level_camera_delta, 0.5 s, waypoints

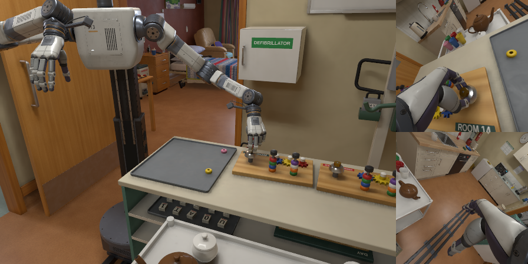R -430 192 868, 0 100 0, -4 0 -100, 96, tips 15 -12 123, 21 106 124, 4 106 125, -13 107 122, -28 104 102. L 220 553 1124, 0 100 0, -1 0 100, 27, tips 15 -25 124, 24 -68 126, 6 -68 125, -10 -41 62, -22 -40 57. Base. Camera 640, -1 39 92, 100 2 0

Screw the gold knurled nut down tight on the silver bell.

R500500500 L501500501500500500490t500495500i500506499m500504500r500501504l501501503 B500500500
